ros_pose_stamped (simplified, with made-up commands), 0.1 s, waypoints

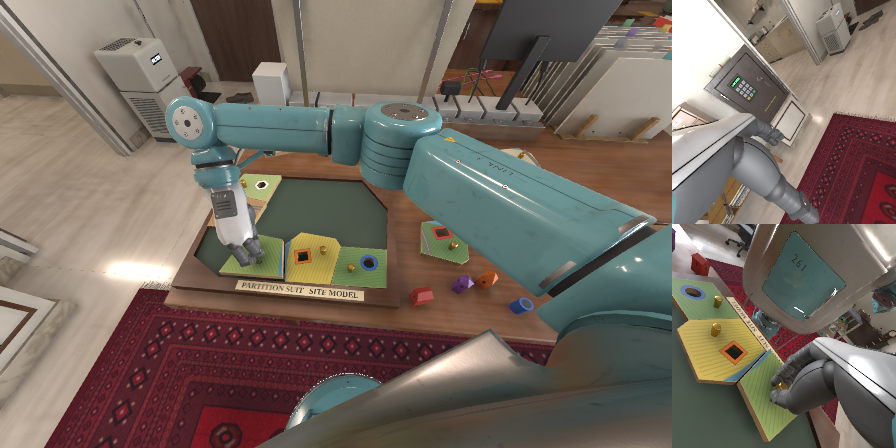R 461 38 56, 0 -3 -100, -98 20 -1, 4, tips 15 37 124, 24 54 125, 7 57 125. L 95 539 309, 0 0 -100, -78 -63 0, 96, tips 15 12 123, 21 -106 124, 4 -106 125. Base. Head -22 54. Camera 207 -27 435, 54 -22 -81, -37 -93 0
right_pose: {position: {x: 0.4609, y: 0.0376, z: 0.0558}, orientation: {x: 0.633, y: -0.774, z: 0.015, w: 0.009}}
right_gripper: {position: 0.0040}
right_thumb: {thumb_x: 0.0148, thumb_y: 0.0365, thumb_z: 0.1240}
right_index: {index_x: 0.0238, index_y: 0.0541, index_z: 0.1252}
right_middle: {middle_x: 0.0069, middle_y: 0.0569, middle_z: 0.1247}
left_pose: {position: {x: 0.0949, y: 0.5391, z: 0.3094}, orientation: {x: -0.902, y: 0.433, z: 0.000, w: 0.001}}
left_gripper: {position: 0.0960}
left_thumb: {thumb_x: 0.0152, thumb_y: 0.0120, thumb_z: 0.1231}
left_index: {index_x: 0.0212, index_y: -0.1057, index_z: 0.1242}
left_middle: {middle_x: 0.0041, middle_y: -0.1062, middle_z: 0.1253}
base: {forward: 0.0000, left: 0.0000, turn_left: 0.000}
head: {pan: -0.383, tilt: 0.951}

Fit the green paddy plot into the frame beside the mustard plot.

right_pose: {position: {x: 0.4609, y: 0.0375, z: 0.0461}, orientation: {x: 0.633, y: -0.774, z: 0.014, w: 0.009}}
right_gripper: {position: 0.0000}
right_thumb: {thumb_x: 0.0160, thumb_y: 0.0473, thumb_z: 0.1197}
right_index: {index_x: 0.0225, index_y: 0.0487, index_z: 0.1230}
right_middle: {middle_x: 0.0064, middle_y: 0.0509, middle_z: 0.1221}
left_pose: {position: {x: 0.0948, y: 0.5391, z: 0.3095}, orientation: {x: -0.901, y: 0.434, z: 0.000, w: 0.002}}
base: {forward: -0.0002, left: -0.0003, turn_left: 0.000}
head: {pan: -0.394, tilt: 0.940}
